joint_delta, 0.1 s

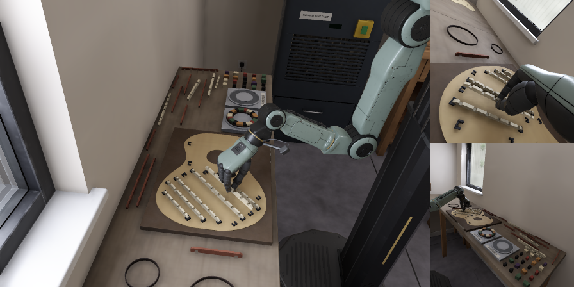R joints -18 -3 119 14 -78 -21, 496 209 63, 6 3 -100, 76 65 6, 0, tips 20 46 149, 22 66 151, 8 54 76, -14 51 67. Torso joints 723. Base. Camera 450 1018 865, 10 -78 -61, -98 -17 5

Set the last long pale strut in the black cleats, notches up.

R505495486502517488501t502509497i501492498m500500500r500500500 B500500500
